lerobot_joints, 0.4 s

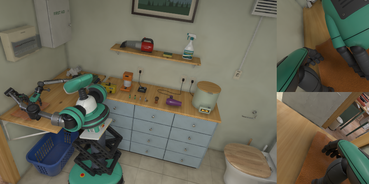R joints 110 22 -87 77 114 -65 -37, 567 49 902, 0 0 -100, 3 100 0, 76, tips 15 2 125, 21 92 125, 4 92 125, -13 93 122, -27 92 108. L joints 107 12 -77 33 112 -79 -60, 697 60 906, 0 0 -100, -18 98 0, 76, tips 14 -2 125, 21 -93 125, 4 -92 125, -12 -93 121, -28 -94 108. Torso joints 140. Base. Camera -640 1120 2011, 21 -83 -52, -95 -30 10
{"right_j1.pos": 109.6, "right_j2.pos": 22.5, "right_j3.pos": -87.2, "right_j4.pos": 77.0, "right_j5.pos": 114.4, "right_j6.pos": -64.6, "right_j7.pos": -37.3, "right_grip.pos": 79, "right_thumb_x.pos": 14.7, "right_thumb_y.pos": 1.5, "right_thumb_z.pos": 124.6, "right_index_x.pos": 20.9, "right_index_y.pos": 92.0, "right_index_z.pos": 125.2, "right_middle_x.pos": 3.9, "right_middle_y.pos": 92.3, "right_middle_z.pos": 125.5, "right_ring_x.pos": -12.8, "right_ring_y.pos": 92.6, "right_ring_z.pos": 121.6, "right_little_x.pos": -27.0, "right_little_y.pos": 92.2, "right_little_z.pos": 108.1, "left_j1.pos": 106.9, "left_j2.pos": 11.7, "left_j3.pos": -77.2, "left_j4.pos": 32.7, "left_j5.pos": 111.6, "left_j6.pos": -79.0, "left_j7.pos": -60.2, "left_grip.pos": 79, "left_thumb_x.pos": 14.5, "left_thumb_y.pos": -1.5, "left_thumb_z.pos": 124.7, "left_index_x.pos": 20.7, "left_index_y.pos": -92.6, "left_index_z.pos": 125.3, "left_middle_x.pos": 4.2, "left_middle_y.pos": -92.4, "left_middle_z.pos": 125.4, "left_ring_x.pos": -12.3, "left_ring_y.pos": -92.9, "left_ring_z.pos": 121.4, "left_little_x.pos": -27.8, "left_little_y.pos": -93.7, "left_little_z.pos": 107.6, "t1.pos": 140.0, "forward.pos": 0.0, "left.pos": 0.0, "turn_left.pos": 0.0}

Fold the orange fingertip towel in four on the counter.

{"right_j1.pos": 107.5, "right_j2.pos": 22.9, "right_j3.pos": -87.4, "right_j4.pos": 77.4, "right_j5.pos": 113.5, "right_j6.pos": -63.0, "right_j7.pos": -38.2, "right_grip.pos": 79, "right_thumb_x.pos": 14.7, "right_thumb_y.pos": 1.4, "right_thumb_z.pos": 124.6, "right_index_x.pos": 20.9, "right_index_y.pos": 91.9, "right_index_z.pos": 125.2, "right_middle_x.pos": 4.0, "right_middle_y.pos": 92.5, "right_middle_z.pos": 125.5, "right_ring_x.pos": -12.7, "right_ring_y.pos": 92.5, "right_ring_z.pos": 121.5, "right_little_x.pos": -27.5, "right_little_y.pos": 94.6, "right_little_z.pos": 107.1, "left_j1.pos": 104.6, "left_j2.pos": 13.5, "left_j3.pos": -76.7, "left_j4.pos": 35.8, "left_j5.pos": 111.1, "left_j6.pos": -76.7, "left_j7.pos": -60.3, "left_grip.pos": 80, "left_thumb_x.pos": 14.6, "left_thumb_y.pos": -1.3, "left_thumb_z.pos": 124.7, "left_index_x.pos": 20.7, "left_index_y.pos": -92.8, "left_index_z.pos": 125.3, "left_middle_x.pos": 4.3, "left_middle_y.pos": -92.6, "left_middle_z.pos": 124.6, "left_ring_x.pos": -12.3, "left_ring_y.pos": -93.1, "left_ring_z.pos": 121.4, "left_little_x.pos": -27.8, "left_little_y.pos": -93.9, "left_little_z.pos": 107.7, "t1.pos": 139.9, "forward.pos": 0.2, "left.pos": 0.0, "turn_left.pos": 0.0}
